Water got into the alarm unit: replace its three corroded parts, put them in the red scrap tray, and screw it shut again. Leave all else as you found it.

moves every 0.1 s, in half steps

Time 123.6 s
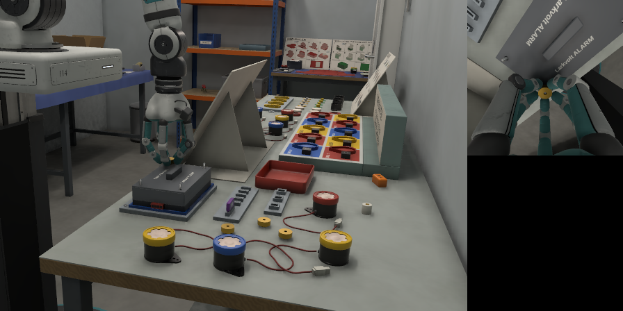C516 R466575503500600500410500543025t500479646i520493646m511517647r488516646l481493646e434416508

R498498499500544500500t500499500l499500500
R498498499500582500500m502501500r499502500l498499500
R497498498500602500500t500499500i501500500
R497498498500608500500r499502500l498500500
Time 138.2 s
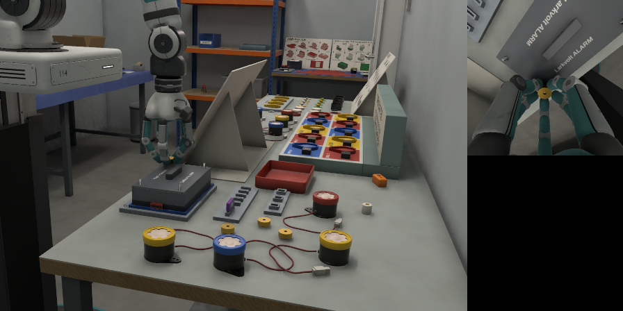C516 R466575502500600500409500542023t500480647i518494646m511516646r488515647l481494646e433416508

Rm501501499r500501499l499500499
Rt500498499i502499500m502502500r499503499l498500499
hold
R498498499500508500500t500499500r499502500
R498498499500544500500t500499501i502499501l499500501
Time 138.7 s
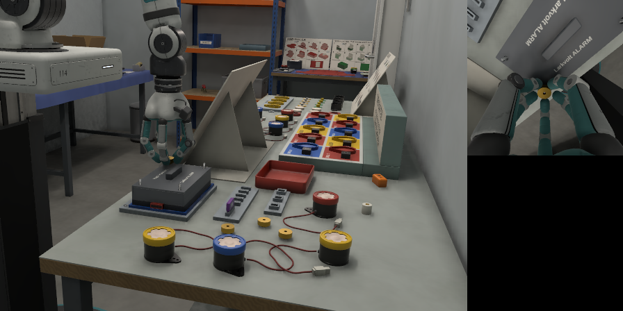C516 R466575502500600499410500544028t500478646i520493646m513517646r487518646l479493645e433416508

R498498499500584500500m501501500l499499501
R498498499500604500500t500499501r500501501
R498498499501608498500t500499500i501500500m500501500
R497500501501608498500i501500500
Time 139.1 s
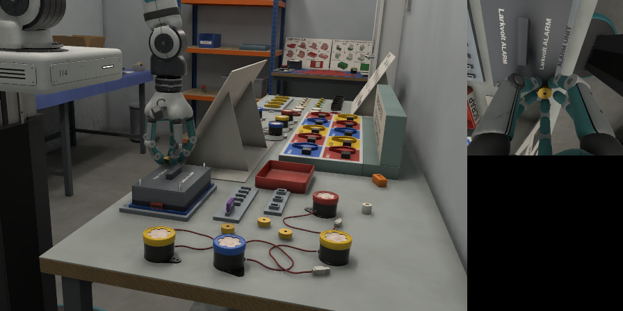C516 R466575502500600500459500591030t500477647i521493647m514518646r487519647l479493646e433416508

R497500501500608500500
R498498499500606500500l499500501
R498498499500606500500
R498498499500608500500
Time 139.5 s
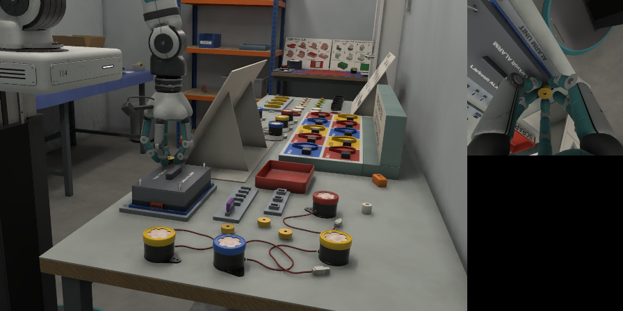C516 R466575503500600500536500593030t500477646i522493647m513518646r487519647l478492647e433416508

R498500499500608500500
R498500499501608498500
R498498499501608498500
R498498499500608500500
